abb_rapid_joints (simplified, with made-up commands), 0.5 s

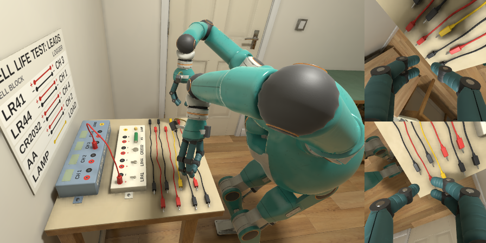R joints 143 91 -94 131 -65 79 -89, 393 -199 121, 0 13 -99, 91 -42 -6, 18, tips 0 -18 145, 12 17 146, -12 16 146. L joints 151 57 -106 122 -74 92 -46, 426 164 100, 9 43 -90, -66 -65 -38, 18, tips 0 18 145, 12 -17 147, -12 -17 146. Torso joints 323. Base. Camera 553 550 526, -18 -82 -55, -98 16 8
T_ROB_R: MoveAbsJ [142.9,91.3,-94.1,130.9,-64.7,78.7,-88.5], v10, fine, tool0;
T_ROB_R: g_MoveTo 17.6;
T_ROB_R: Set_thumb [0.0,-18.1,145.3];
T_ROB_R: Set_index [11.5,17.0,146.3];
T_ROB_R: Set_middle [-11.5,16.2,146.2];
T_ROB_L: MoveAbsJ [150.6,57.1,-105.7,121.7,-74.1,92.2,-45.9], v10, fine, tool0;
T_ROB_L: g_MoveTo 18.0;
T_ROB_L: Set_thumb [0.0,18.1,145.4];
T_ROB_L: Set_index [11.5,-17.1,146.6];
T_ROB_L: Set_middle [-11.5,-16.9,146.4];
Set_torso [322.8];
Set_base [0.0,0.0,0.0];

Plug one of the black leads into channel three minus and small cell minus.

T_ROB_R: g_MoveTo 17.8;
T_ROB_R: Set_thumb [0.0,-17.7,145.2];
T_ROB_R: Set_index [11.5,16.9,146.4];
T_ROB_R: Set_middle [-11.5,16.2,146.1];
T_ROB_L: MoveAbsJ [150.2,42.3,-110.7,120.5,-67.1,100.7,-55.4], v150, fine, tool0;
T_ROB_L: g_MoveTo 17.4;
T_ROB_L: Set_thumb [0.0,17.7,145.6];
T_ROB_L: Set_index [11.5,-17.3,146.9];
T_ROB_L: Set_middle [-11.5,-16.5,146.3];
Set_base [0.0,-0.1,0.0];
